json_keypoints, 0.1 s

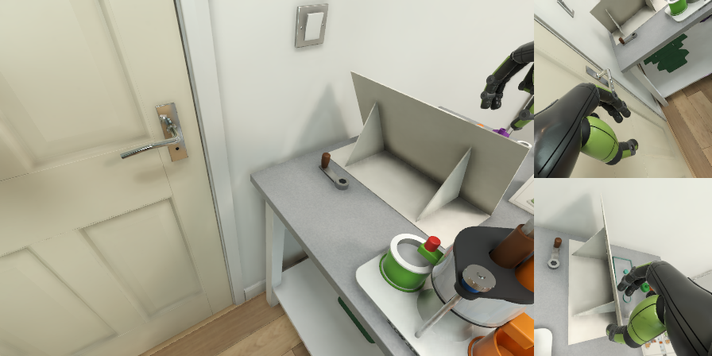R 497 -386 1137, 0 2 -100, 100 -4 0, 51, tips 15 14 124, 24 80 125, 7 80 125, -10 40 66, -21 39 60. L 387 413 1128, 0 0 -100, -57 82 0, 33, tips 15 -23 125, 24 -71 125, 7 -71 125, -10 -40 66, -21 -40 59. Base. Head 0 41. Camera 105 0 1337, 75 0 -66, 0 -100 0
{"right": {"points": [496.7, -388.0, 1256.6, 461.7, -384.0, 1136.5, 532.7, -387.0, 1136.7], "thumb": [14.6, 13.8, 124.1], "index": [23.6, 79.8, 125.1], "middle": [6.6, 79.9, 124.9], "ring": [-10.1, 40.1, 65.8], "little": [-21.1, 38.7, 59.9]}, "left": {"points": [387.4, 413.5, 1247.7, 372.2, 435.2, 1127.7, 402.3, 391.7, 1127.7], "thumb": [15.4, -23.0, 124.6], "index": [23.8, -71.0, 125.4], "middle": [6.7, -70.7, 125.4], "ring": [-9.6, -40.4, 65.8], "little": [-21.1, -39.6, 59.2]}, "base": [0.0, 0.0, 0.000], "head": [0.000, 0.722]}

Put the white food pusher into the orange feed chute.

{"right": {"points": [522.7, -433.7, 1237.6, 488.2, -425.8, 1117.5, 558.3, -436.8, 1117.7], "thumb": [14.5, 14.1, 124.1], "index": [23.6, 80.5, 125.1], "middle": [6.5, 79.9, 124.8], "ring": [-10.2, 40.2, 65.7], "little": [-20.8, 38.6, 60.0]}, "left": {"points": [387.3, 413.4, 1247.8, 372.0, 435.2, 1127.8, 402.3, 391.5, 1127.8], "thumb": [15.3, -23.1, 124.6], "index": [23.8, -71.6, 125.6], "little": [-20.9, -39.6, 59.4]}, "base": [0.0, 0.1, 0.000], "head": [-0.002, 0.723]}
